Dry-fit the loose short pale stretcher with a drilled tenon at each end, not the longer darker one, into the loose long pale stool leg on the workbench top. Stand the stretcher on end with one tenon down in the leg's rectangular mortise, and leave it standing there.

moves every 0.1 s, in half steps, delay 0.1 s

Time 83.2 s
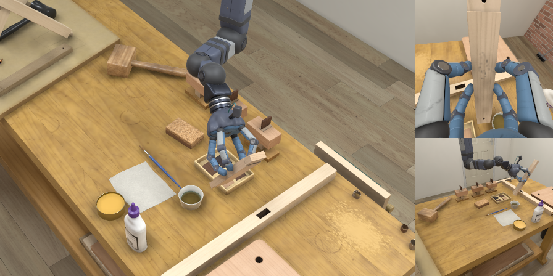C547 R528786486527546416416555503056t500463646i534502646m501535646r465498646e526768596

R566490471487480469500
R557494477491484472500
R544496481494490477500
R531502487495494483500
R520506489496496489500
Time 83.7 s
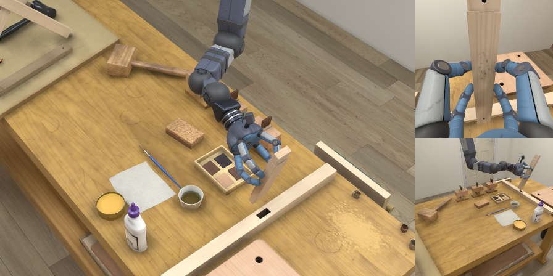C547 R545783479550528418434574485056t500463646i534502646m501535646r465498646e524767590

R511506494499498494500
hold
hold
hold
R499508492500500502500
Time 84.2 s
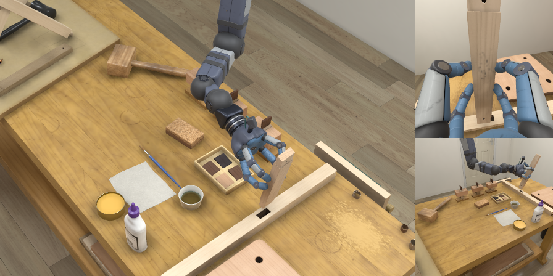C547 R548784478553524419439577482056t500463646i534502646m501535646r465498646e524767588

R501518484
R498524487500500502500
R497524495
R496518499498500500500
R496512499
